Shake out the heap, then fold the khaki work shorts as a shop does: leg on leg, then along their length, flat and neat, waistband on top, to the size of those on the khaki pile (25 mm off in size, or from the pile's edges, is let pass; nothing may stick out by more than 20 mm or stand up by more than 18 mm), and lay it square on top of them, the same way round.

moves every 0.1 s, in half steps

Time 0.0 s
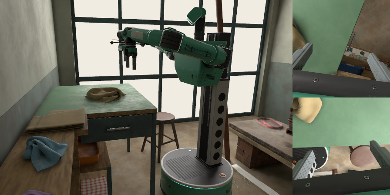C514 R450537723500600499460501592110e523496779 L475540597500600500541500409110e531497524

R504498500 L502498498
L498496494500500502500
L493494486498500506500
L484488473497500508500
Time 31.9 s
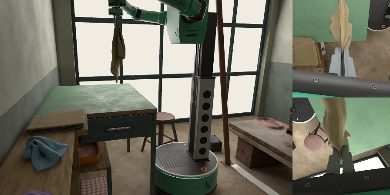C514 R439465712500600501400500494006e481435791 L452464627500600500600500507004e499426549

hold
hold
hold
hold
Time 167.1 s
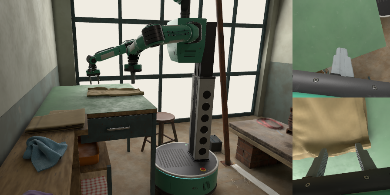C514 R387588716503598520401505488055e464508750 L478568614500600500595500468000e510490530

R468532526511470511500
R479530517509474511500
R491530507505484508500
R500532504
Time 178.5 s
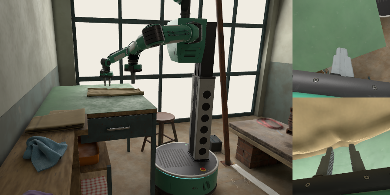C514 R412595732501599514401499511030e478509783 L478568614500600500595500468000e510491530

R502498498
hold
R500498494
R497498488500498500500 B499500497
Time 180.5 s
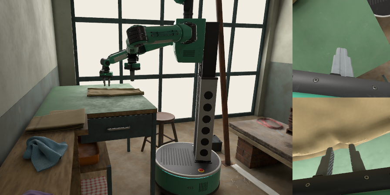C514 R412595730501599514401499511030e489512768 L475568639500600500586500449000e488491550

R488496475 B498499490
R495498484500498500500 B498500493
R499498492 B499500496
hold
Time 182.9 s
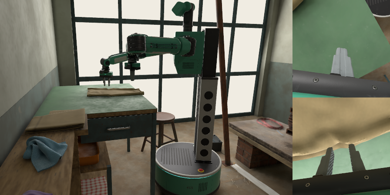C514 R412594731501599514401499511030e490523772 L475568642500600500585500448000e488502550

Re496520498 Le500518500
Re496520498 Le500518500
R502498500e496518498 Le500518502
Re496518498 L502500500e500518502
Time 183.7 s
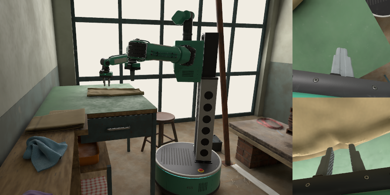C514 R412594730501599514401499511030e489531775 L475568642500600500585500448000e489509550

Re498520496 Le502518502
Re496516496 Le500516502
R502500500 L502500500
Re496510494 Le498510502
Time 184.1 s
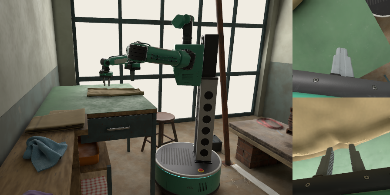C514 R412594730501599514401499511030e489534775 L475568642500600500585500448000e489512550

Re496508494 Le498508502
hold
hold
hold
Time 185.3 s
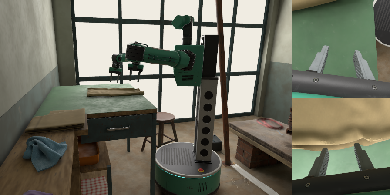C514 R431585730486599495402485488050e503534797 L478571653487599507599513493050e485513556

R582464497485480509500 L517510545507462509500
R582468495485480509500 L517512545507462511500
R576478495485482509500 L517514545507464511500
R571484493485482509534 L517514543509466511534
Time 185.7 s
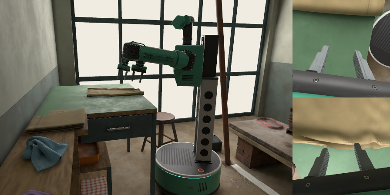C514 R445579729480597484405477478050e515534810 L481573661479598507597519517050e480512566

R569494492487486513500 L517516541507480514500
R567500490487492517500 L519518541505496522500
R569508491485496517500 L521522547502504526500
R571516491485496517500e565510540 L523526552500504526500
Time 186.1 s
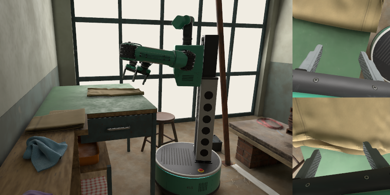C514 R461580728469591472411462475084e528537819 L485578672463592509591534524082e474512580

R571522489485494519500e570512537 L527530552500504526500e474506596
R571524489485494519500 L527532552502506526500
R569526487485494519500 L527534550502506526500
R565530486485496519500 L527538546502504526500
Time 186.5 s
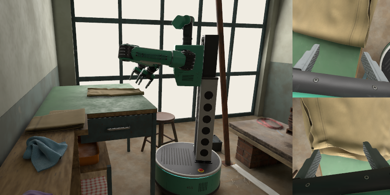C514 R475586725458582461419447476084e543540827 L490586684446583511583551522084e469515602

R555530488485496519500 L521536541502504528500
R547530489487494519500 L518536535502504526500
R535530490487494519500 L514536525500504526500e504522584
R522530493487496519500 L509536515500504526500e509500581
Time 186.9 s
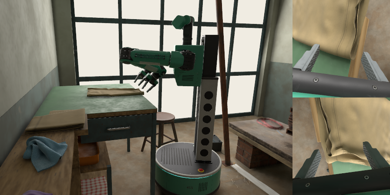C514 R484593724448571451428434480084e556543831 L493594691431571514572566520084e469521622

R512532495489498517500 L506536506499504522500e513488575
R506536496493498518500 L502538500497502518500e512500561
R502540498495498516500 L500540498497500518500
R500542498495500516500 L498540498497500518500
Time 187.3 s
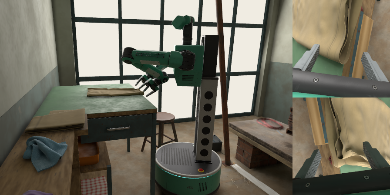C514 R484600724442562447436425482084e562547831 L493601691423562514563575518084e472522636

R500532498497500518500 L500532496495500516500
R502522496497500516500 L500520496495500514500
R502510496497500510500 L502510498497500510500
hold
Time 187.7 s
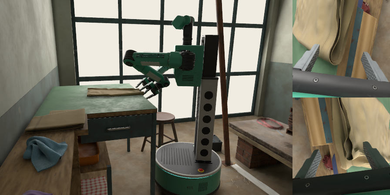C514 R484605723435554446445418485084e565552831 L493607691416554512555582515084e474527643

hold
hold
hold
R498506498 L498506496
R496516496 L496516496
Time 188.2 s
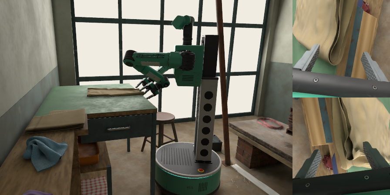C514 R483606723435554446444418485084e565553830 L493608691416554512555582515084e474527643

R494522494 L494522496
R496524494 L494524496
R498520498502500500500 L496520496
R500512498 L500512498
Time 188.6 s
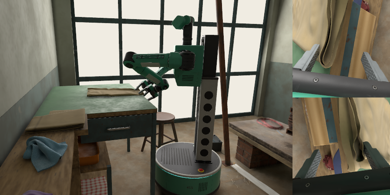C514 R482611723435554446444418484084e564556829 L491612691417554512555582515084e474530643

R502506498 L502506498
R502504498 L502504496
R502502498
L502502498
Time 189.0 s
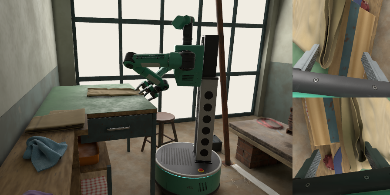C514 R482612723435554446445418484084e564557829 L492613690416553512555582515084e474531643

hold
hold
R500502498 L500502498
R502504498 L502504498
R506502498 L504504498
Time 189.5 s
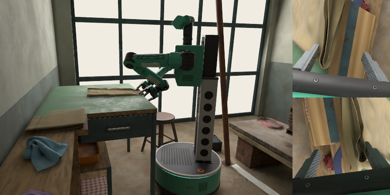C514 R482612723435554446445418485085e564557829 L492613690416553512554583515085e474531644

R510502501 L508504501
R514502501 L514502501
R518502503 L518502503
R518502503 L520502503
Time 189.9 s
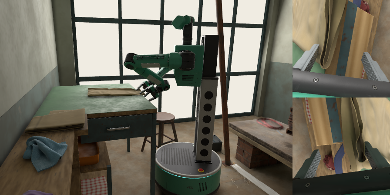C514 R485612723435554446445418485085e566556830 L494613691416553512554583515085e474532645

R518500503 L520502503
R518500503 L520502503
R518502503 L518502503
R516502503 L516502503
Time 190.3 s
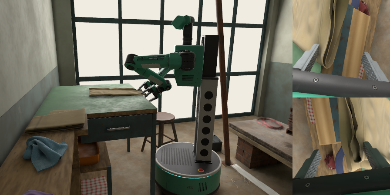C514 R488612724435554446445418485085e568555830 L497613692416553512554583515085e475534648

R512502503 L514502501
R508502501
L504502500
hold
hold
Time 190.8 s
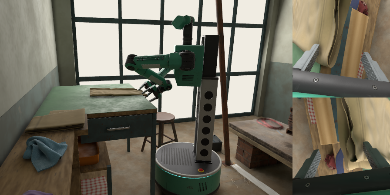C514 R489612724435554446445418485085e570555831 L498613692416553512554583515085e476535648

R502490500500500500493 L502492500500500496493
R502480500500500500477 L502482498500500496477
R500476498 L500478498
R496478496502500498484 L496480496500500500484
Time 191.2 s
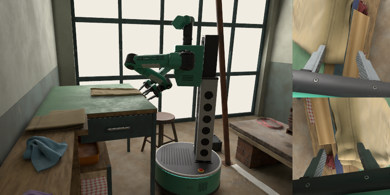C514 R489609725435554446445418485062e570553831 L498611692417554512555582515062e475533647

R492478495 L492480495
R490480495500500500484 L490480495502500500484
R488480495 L490480495
R488480493500500502490 L490480495500500500490
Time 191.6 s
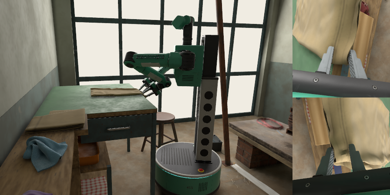C514 R487605724435554446445418484030e568552831 L496607692417554512555582516030e474529645

R490482493500500500490 L488482495500500500490
R490482495500500500490 L488484495500500500490
R490484495500500500490 L490486495500500500490
R490488495500500500497 L492486495500500500497
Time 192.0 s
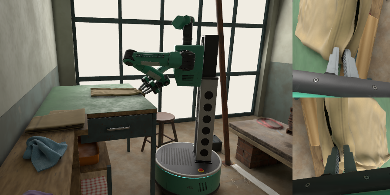C514 R485602723435554446445418484010e566551831 L493603691417554512555582515010e473525642

R494492498
hold
hold
R500498498500500502495 L502498498500500500495
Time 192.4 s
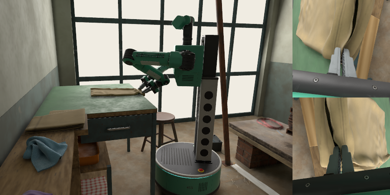C514 R484601723436554446444418485004e565551831 L493602691417554512556582515005e473524641

hold
hold
R502500498 L500500498
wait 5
L500498496
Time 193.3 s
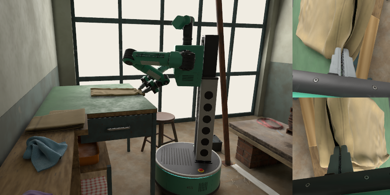C514 R484601723435554446445418485002e565551831 L493602691417554512556582515003e473524641

hold
hold
L502500498
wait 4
R504502500502500500518 L504504500500500502517
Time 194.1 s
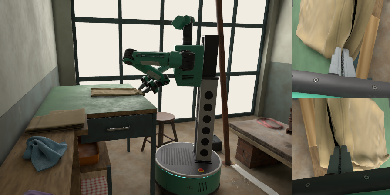C514 R484601723435554446445418485002e565551831 L493602691417554512556582515003e473524641

R508506501502500500538 L508508503502500502537
R510512501 L510514503
R510516501500500500537 L510516501500500500523
R510520501 L510520501
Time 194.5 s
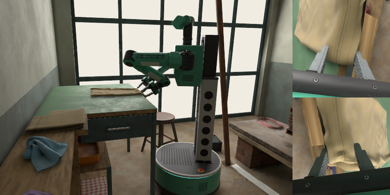C514 R485604724435554447445418484059e567552831 L494605691416554512555582516059e474527643

R512522501500500500521 L512522501500500500521
R512522499 L512524501
R512524501500500500504e502502500 L512522501500500500505
R510520501 L508520501
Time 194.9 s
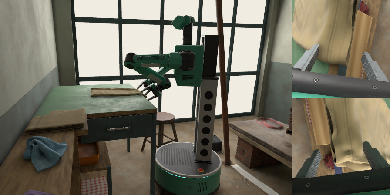C514 R487609724435554446445418484083e568553831 L496610692416554512555582516085e475532646

R506516500 L504516500
R502512498 L502512498
R502510498 L504510498
hold
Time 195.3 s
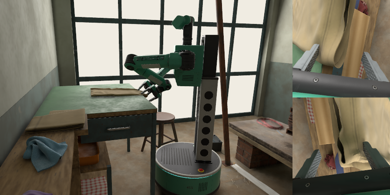C514 R487612724435554446445418484084e568554830 L497613692416554512555582516085e475534647

L502502498
R498500498 L498500498
R492500495 L494500496
R490500495 L490500495e496486494
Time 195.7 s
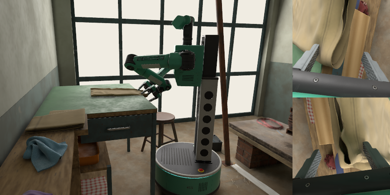C514 R487612724435554446445418485084e567555830 L496613692416553512554582515085e475534647

R488500495 L486502493
R488500493 L486502493
R488500493 L488500493
R490500495 L488500495
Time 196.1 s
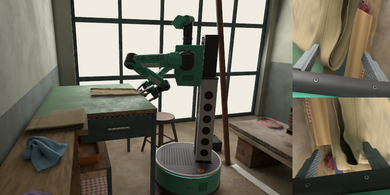C514 R484612723435554446445418484084e565556830 L494614691416553512554582515085e474532645

R490500495 L490500495
hold
L498500498
hold
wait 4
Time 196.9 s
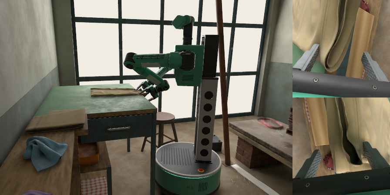C514 R483612723435554446445418484084e564556829 L492614691416553512555582515085e474531644

R496492498 L494492498502500498500
R492484495500498498500 L488486497
R490484495 L486484495
R490486493 L490486493
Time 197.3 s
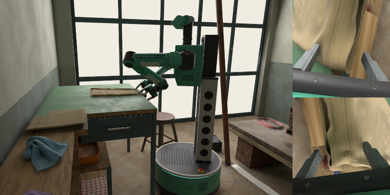C514 R481610723436554446444418484084e563555829 L490611690417554512555582516085e473529642

R490488495 L492488495
R492488495500500500494 L492488495500500500493
R500486498 L500486498
R510482501500502500493 L508484501500500500488
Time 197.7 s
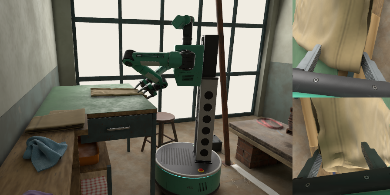C514 R480607722436554446444418484070e561554829 L489609690417554512555582516070e473526640

R514480503 L514482503
R514482501500500500492 L514482501500500500490
R510484501 L512484501500500500492
R510486501502500500490 L508484501500500500490
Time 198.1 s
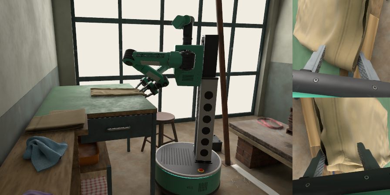C514 R483604723436554446444419484054e563552830 L492605691417554512556582516062e473525641

R508486501 L508486501500500500490
R506486498500500500489 L506486498500500500480
R502486498 L502488498
R500488498 L500488498
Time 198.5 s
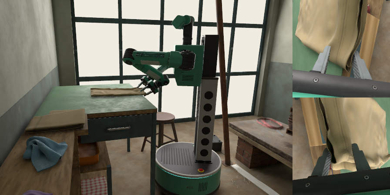C514 R483601723436555446444419484042e564550831 L492603691417554512556582516042e473524641

R500492498
hold
hold
R502494498500500502494 L504494498500500502494
R504490498500500504490 L506490498500500502486
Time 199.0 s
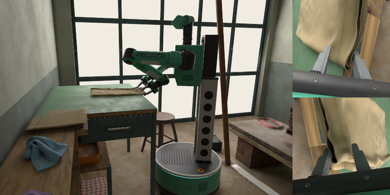C514 R483601723436554446444418484036e564550831 L492602691417554512555582516037e473523641

R506488500500500502490 L506488498
R506490500500500500490 L506490498502500502490
R506494500500500500490 L506494500
R508498499500500500490 L508498501500500500491
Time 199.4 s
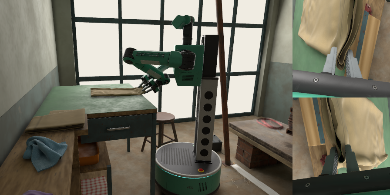C514 R484599723435554446445418484016e566549831 L493600691416553512555582516018e473523642

R508500499500500500492 L508500501
R508500501500500500494 L508500501500500500495
R508502501 L508502501
R508502501 L508504501
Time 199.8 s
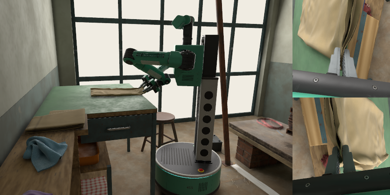C514 R486600724435554446445418484008e567548832 L495601691416554512555582516006e474524643

hold
R502500498
hold
hold
hold
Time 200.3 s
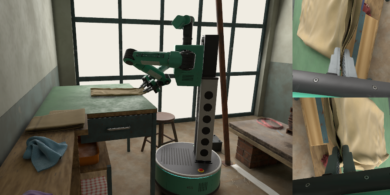C514 R486600724435554446445418484008e567548832 L495601692416554512555582516006e474524644

R502490498503500492500 L502490498503500492500
R502480498505502484500 L502480498505500482500e489476459
R500464498507502480500 L502466498505500478500e489446455
R500454498507500478500 L502454498505500478500e497424460
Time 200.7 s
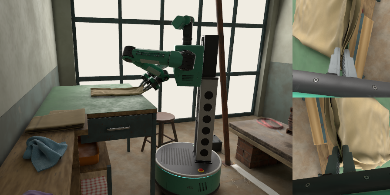C514 R486595724442563448436425482008e564546832 L495596692423563514564574518006e472519638

R500442500507500478500 L504442498507500478500e497430448
R502438498507500478500 L506438498507500478500
R502436496505500478500 L502438496505500478500
R502440496505500478500 L502440496505500478500
